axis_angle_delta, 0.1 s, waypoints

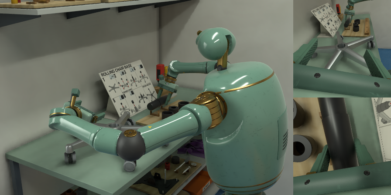R 608 -449 79, 23 34 -91, 97 -12 20, 50. L 562 295 278, 14 -98 -17, -94 -8 -34, 100. Base. Camera -261 1361 750, 45 -84 -31, -88 -47 -2

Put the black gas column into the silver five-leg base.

right position: -0.1 1.8 4.0; rotation: -0.24 -0.66 0.71 5.6; gripper: 4.0
left position: 0.0 0.0 -0.1; rotation: -0.57 -0.68 -0.46 0.6
base: 0.0 0.0 0.0
